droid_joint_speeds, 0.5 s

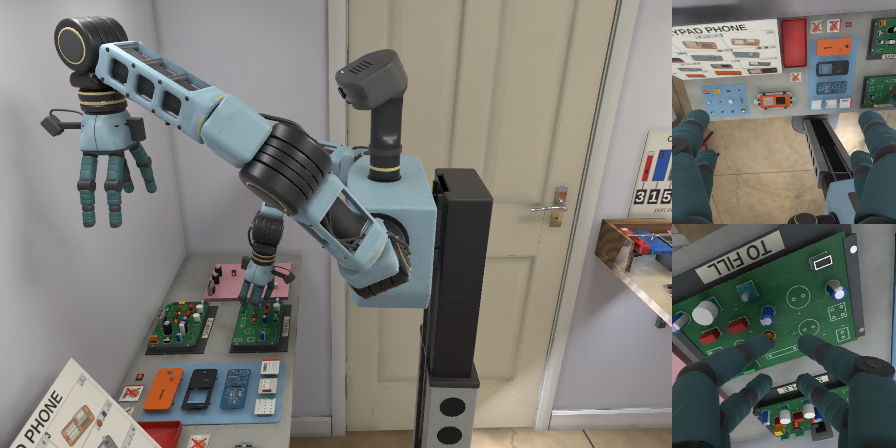R joints 94 46 -118 131 62 -70 18, 371 -140 74, 22 -2 -98, 28 96 4, 20, tips 18 -18 131, 19 18 131, -19 18 131, -19 -18 131. L joints 154 33 -130 62 -47 115 -70, 455 297 534, 0 0 -100, 0 -100 0, 112, tips 19 66 131, 19 -66 131, -19 -66 131, -19 66 131. Torso joints 775. Base. Camera 103 998 813, 4 -91 -41, -100 -5 0

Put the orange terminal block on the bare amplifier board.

[0.17, 0.83, -0.16, -0.16, 0.15, 0.20, -1.37, 0.82, 0.000, 0.000, 0.000, 0.000, 0.000, 0.000, 0.000, 0.000, 0.000, 0.000, 0.000, 0.000, 0.00, 0.01, 0.00, 0.01, 0.00, -0.01, 0.00, 0.00, 0.000, 0.000, 0.000, 0.000, 0.000, 0.000, 0.000, 0.000, 0.000, 0.000, 0.000, 0.000, 0.003, 0.000, 0.000, 0.000]
